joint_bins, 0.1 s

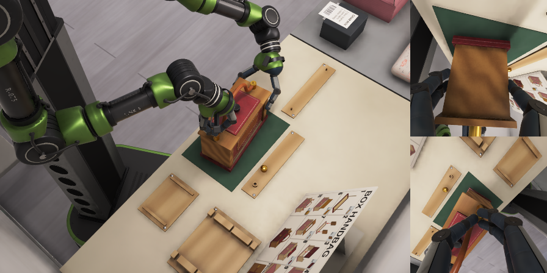R joints -37 -12 109 -14 -59 -158, 389 -16 980, 0 -1 -100, -95 -32 1, 0, tips 0 -9 145, 12 6 145, -12 6 145. L joints 23 14 42 69 -72 126, 453 179 872, -26 -76 -59, 95 -33 0, 94, tips 0 56 146, 12 -55 147, -12 -55 147. Torso joints 836. Base. Camera 551 -637 2039, -15 48 -86, 97 24 -4

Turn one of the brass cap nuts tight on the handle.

122 134 123 108 104 170 0 128 128 128 128 128 128 128 128 128 128 128 128 128 128 128 161 128 128 128 128 128 128 128 128 128 128 128 128 128
